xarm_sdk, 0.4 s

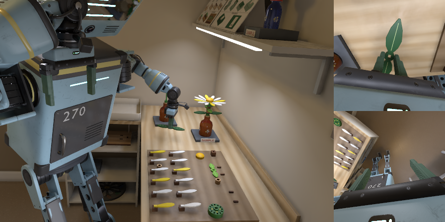R 303 -206 519, 0 0 -100, 0 -100 0, 110. L 87 642 76, -1 -1 -100, 32 -95 0, 26. Base. Camera 828 -592 733, -50 79 -36, 83 56 7
right.set_servo_cartesian([302.7, -205.6, 519.3, -179.9, -0.1, 0.0])
right.set_gripper_position(850)
left.set_servo_cartesian([87.2, 641.8, 75.5, 179.9, 0.6, 18.8])
left.set_gripper_position(199)
base.move(0.0, 0.0, 0.0)

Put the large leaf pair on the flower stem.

right.set_servo_cartesian([302.4, -205.5, 519.6, -179.9, -0.1, 0.0])
left.set_servo_cartesian([62.3, 656.6, 190.1, 179.5, 0.6, 0.9])
left.set_gripper_position(114)
